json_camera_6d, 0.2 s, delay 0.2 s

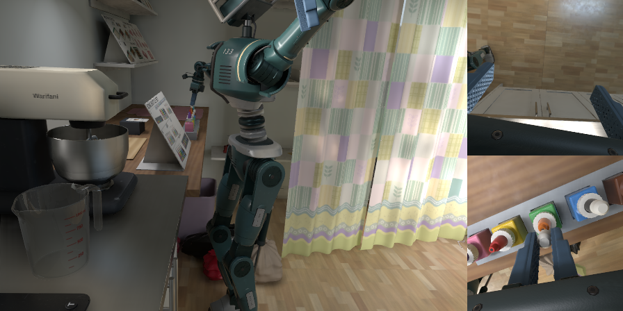R -236 -302 1941, -26 92 31, 12 -28 95, 15. L 151 -268 679, 27 93 26, -8 29 -95, 110. Base. Camera 1321, 5 -95 -30
{"right": {"position": [-0.236, -0.302, 1.941], "rotation": [-0.959, -0.281, 0.034, 0.117, -0.284, 0.952], "gripper": 0.015}, "left": {"position": [0.151, -0.268, 0.679], "rotation": [0.959, -0.236, -0.154, -0.081, 0.291, -0.953], "gripper": 0.110}, "base": [0.000, 0.000, 0.000]}

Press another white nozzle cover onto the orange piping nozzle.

{"right": {"position": [-0.243, -0.297, 1.942], "rotation": [-0.959, -0.281, 0.034, 0.117, -0.284, 0.952], "gripper": 0.007}, "left": {"position": [0.151, -0.267, 0.679], "rotation": [0.959, -0.236, -0.154, -0.081, 0.291, -0.953], "gripper": 0.110}, "base": [0.000, 0.000, 0.000]}
